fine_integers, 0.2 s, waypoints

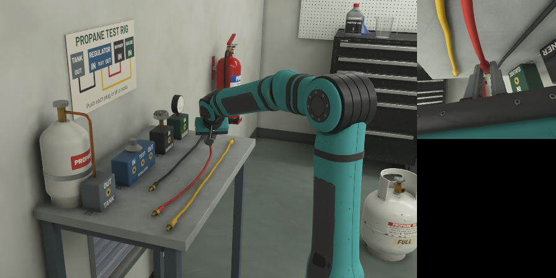R 601 -470 907, 33 -54 -77, 85 53 -1, 13. Camera -22 906 1499, 39 -85 -36, -91 -42 1
60083,-47031,90698,12096,21974,-4409,1334

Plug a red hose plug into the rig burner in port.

61817,-45877,91136,8309,23263,-3005,0
